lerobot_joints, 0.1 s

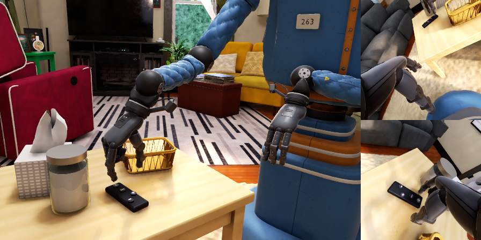R joints 39 21 -25 68 14 -58 28, 638 -298 63, -11 2 -99, 98 -17 -11, 40, tips 17 8 124, 27 85 125, 6 44 75, -13 41 66. L joints 19 7 -79 106 -23 -94 76, 279 -50 79, -12 0 -99, -99 0 12, 96, tips 17 13 122, 29 -106 123, 6 -107 125, -18 -107 121. Torso joints 193. Camera 1032 199 368, -74 -61 -27, -64 76 3
{"right_j1.pos": 38.9, "right_j2.pos": 21.0, "right_j3.pos": -25.0, "right_j4.pos": 68.4, "right_j5.pos": 14.0, "right_j6.pos": -57.8, "right_j7.pos": 28.3, "right_grip.pos": 41, "right_thumb_x.pos": 16.9, "right_thumb_y.pos": 8.2, "right_thumb_z.pos": 123.7, "right_index_x.pos": 27.0, "right_index_y.pos": 84.7, "right_index_z.pos": 125.3, "right_middle_x.pos": 5.6, "right_middle_y.pos": 43.7, "right_middle_z.pos": 74.7, "right_ring_x.pos": -13.1, "right_ring_y.pos": 40.6, "right_ring_z.pos": 66.5, "left_j1.pos": 18.7, "left_j2.pos": 7.0, "left_j3.pos": -79.0, "left_j4.pos": 106.0, "left_j5.pos": -23.3, "left_j6.pos": -93.7, "left_j7.pos": 76.4, "left_grip.pos": 100, "left_thumb_x.pos": 16.9, "left_thumb_y.pos": 12.6, "left_thumb_z.pos": 122.0, "left_index_x.pos": 29.1, "left_index_y.pos": -106.0, "left_index_z.pos": 123.5, "left_middle_x.pos": 5.6, "left_middle_y.pos": -106.9, "left_middle_z.pos": 124.6, "left_ring_x.pos": -18.0, "left_ring_y.pos": -107.0, "left_ring_z.pos": 121.0, "t1.pos": 192.7}

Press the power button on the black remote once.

{"right_j1.pos": 38.1, "right_j2.pos": 23.5, "right_j3.pos": -23.9, "right_j4.pos": 71.8, "right_j5.pos": 17.7, "right_j6.pos": -62.2, "right_j7.pos": 26.5, "right_grip.pos": 42, "right_thumb_x.pos": 17.0, "right_thumb_y.pos": 7.2, "right_thumb_z.pos": 123.7, "right_index_x.pos": 27.0, "right_index_y.pos": 84.4, "right_index_z.pos": 125.4, "right_middle_x.pos": 5.6, "right_middle_y.pos": 43.7, "right_middle_z.pos": 74.2, "right_ring_x.pos": -13.2, "right_ring_y.pos": 40.5, "right_ring_z.pos": 65.9, "left_j1.pos": 18.8, "left_j2.pos": 7.0, "left_j3.pos": -79.0, "left_j4.pos": 106.0, "left_j5.pos": -23.3, "left_j6.pos": -93.7, "left_j7.pos": 76.4, "left_grip.pos": 100, "left_thumb_x.pos": 16.9, "left_thumb_y.pos": 12.6, "left_thumb_z.pos": 122.0, "left_index_x.pos": 29.1, "left_index_y.pos": -106.0, "left_index_z.pos": 123.5, "left_middle_x.pos": 5.6, "left_middle_y.pos": -106.9, "left_middle_z.pos": 124.6, "left_ring_x.pos": -18.0, "left_ring_y.pos": -107.0, "left_ring_z.pos": 121.0, "t1.pos": 192.7}
